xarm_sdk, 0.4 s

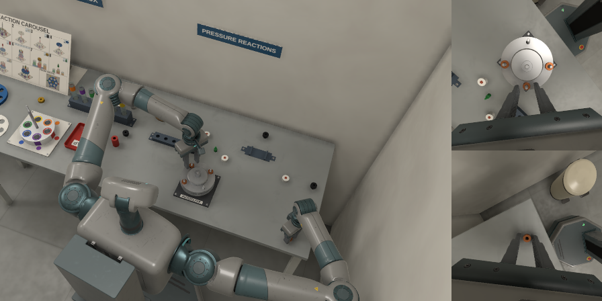R 436 -453 18, 0 1 -100, -90 44 0, 32. L 500 44 108, 0 0 -100, -90 43 0, 40. Base. Camera -333 -439 1623, 52 21 -83, 46 -89 6
right.set_servo_cartesian([435.9, -452.7, 17.5, 179.8, 0.6, -116.2])
right.set_gripper_position(210)
left.set_servo_cartesian([500.0, 44.3, 107.5, 179.9, -0.1, -115.7])
left.set_gripper_position(263)
base.move(0.0, 0.0, 0.0)

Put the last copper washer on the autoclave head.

right.set_servo_cartesian([435.3, -452.8, 12.4, 180.2, 1.0, -116.2])
right.set_gripper_position(78)
left.set_servo_cartesian([505.0, 97.1, 136.6, 179.9, 0.0, -93.5])
base.move(0.0, -0.1, 0.0)
